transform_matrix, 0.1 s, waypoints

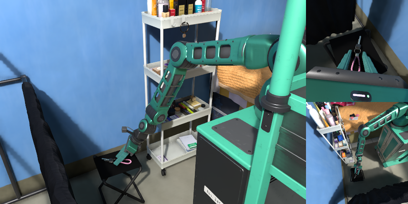R 899 260 270, 35 50 -79, 82 -58 0, 44. Camera -136 613 1201, 77 -43 -48, -50 -87 -2
matrix: 0.460 0.817 0.349 0.899 0.647 -0.577 0.498 0.260 0.608 -0.003 -0.794 0.270; gripper: 0.044

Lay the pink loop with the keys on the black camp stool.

matrix: 0.465 0.817 0.340 0.899 0.657 -0.576 0.487 0.259 0.594 -0.003 -0.805 0.269
